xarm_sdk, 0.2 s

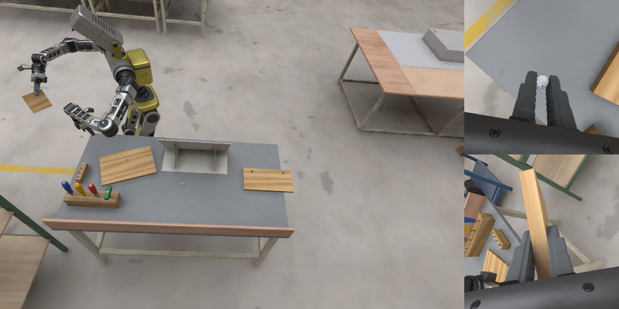R 557 -33 282, 40 66 -63, 38 -75 -55, 15. L 343 226 105, -23 10 -97, -13 98 13, 13. Base. Camera 187 1572 1437, -35 -50 -79, -88 46 10
right.set_servo_cartesian([556.7, -33.0, 282.4, -139.2, -33.3, 1.4])
right.set_gripper_position(119)
left.set_servo_cartesian([342.6, 225.9, 104.6, 172.2, -12.4, -170.9])
left.set_gripper_position(98)
base.move(0.0, 0.0, 0.0)

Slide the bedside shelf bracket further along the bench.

right.set_servo_cartesian([556.8, -33.2, 282.6, -139.1, -33.3, 1.3])
right.set_gripper_position(8)
left.set_servo_cartesian([317.8, 229.8, 81.2, 172.7, -19.6, -186.0])
left.set_gripper_position(2)
base.move(-0.2, 0.0, 0.0)
